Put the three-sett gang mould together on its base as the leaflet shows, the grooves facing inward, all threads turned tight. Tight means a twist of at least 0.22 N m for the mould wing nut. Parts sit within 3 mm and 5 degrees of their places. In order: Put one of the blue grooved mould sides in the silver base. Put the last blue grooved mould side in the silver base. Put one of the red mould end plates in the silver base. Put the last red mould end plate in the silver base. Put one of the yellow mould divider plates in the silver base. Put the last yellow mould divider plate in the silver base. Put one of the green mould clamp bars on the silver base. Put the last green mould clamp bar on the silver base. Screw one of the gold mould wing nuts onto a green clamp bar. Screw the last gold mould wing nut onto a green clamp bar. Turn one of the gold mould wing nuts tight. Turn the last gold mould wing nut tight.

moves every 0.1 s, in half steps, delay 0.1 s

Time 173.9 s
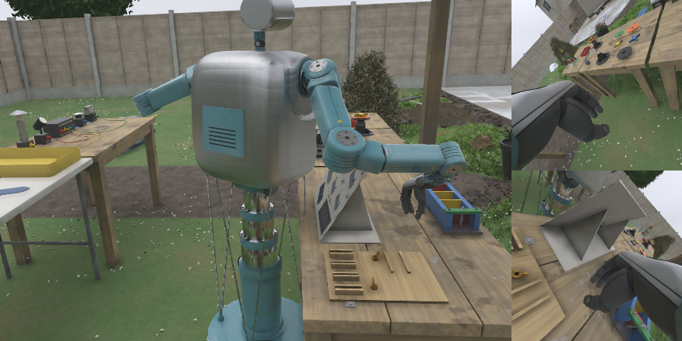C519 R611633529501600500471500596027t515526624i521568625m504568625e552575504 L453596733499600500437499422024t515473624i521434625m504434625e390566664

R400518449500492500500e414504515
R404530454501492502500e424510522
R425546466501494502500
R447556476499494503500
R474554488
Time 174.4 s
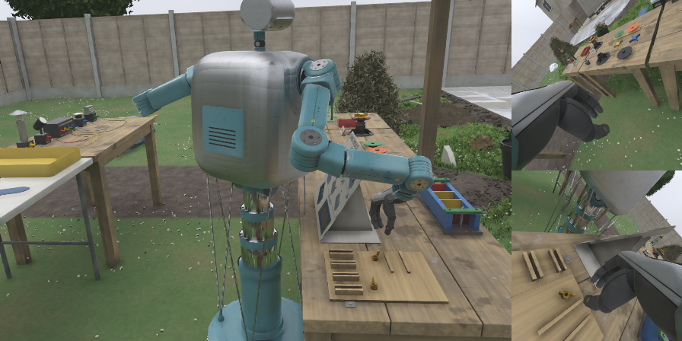C519 R586640516501600500464500593027t515526624i521568625m504568625e532575507 L452596733499600500437500422024t515473624i521434625m504434625e390566664

R491542495
R500524500
R500508500
hold
hold
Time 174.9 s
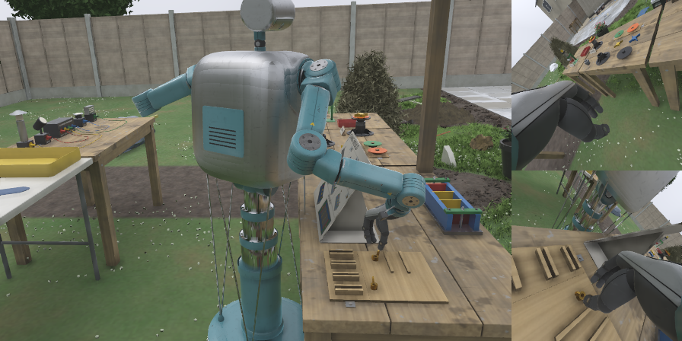C519 R582649515500600500463500593027t515526624i521568625m504568625e532578509 L453596733499600500437499422024t515473624i521434625m504434625e390566664

hold
R500514500
R500528500500498500500
R502538499
R502542499
R500538500
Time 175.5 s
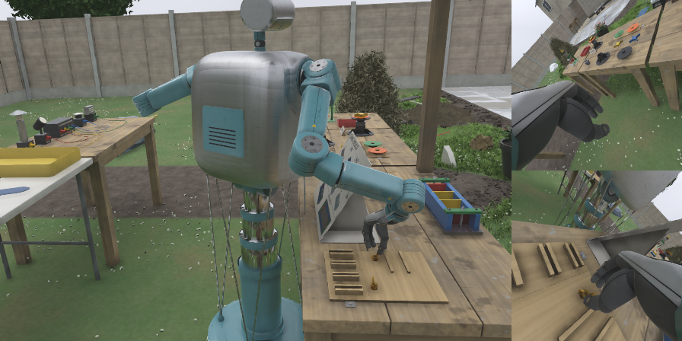C519 R583654515500600500462500592027t515526624i521568625m504568625e534580509 L453596733499600500437499422024t515473624i521434625m504434625e390566664

R500528500
R500516500
hold
hold
Rt500504500i500496500m500495500
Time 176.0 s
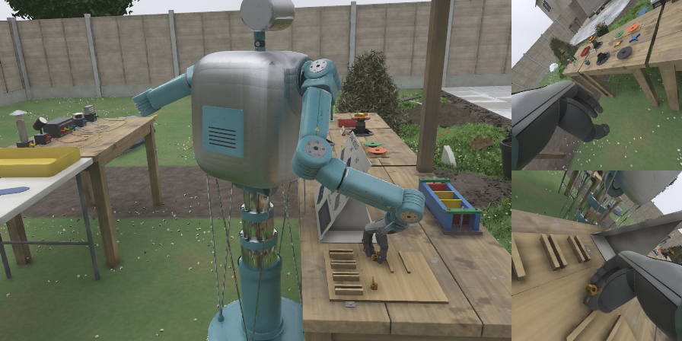C519 R583660515500600500462500592027t515525624i521568625m504568625e536582511 L453596733499600500437499422024t515473624i521434625m504434625e390566664

hold
Rt500504500i500495500m500495500
R499502498t500504500i500495500m500495500
Rt500504500i500495500m500495500
Rt500504500i500495500m500495500
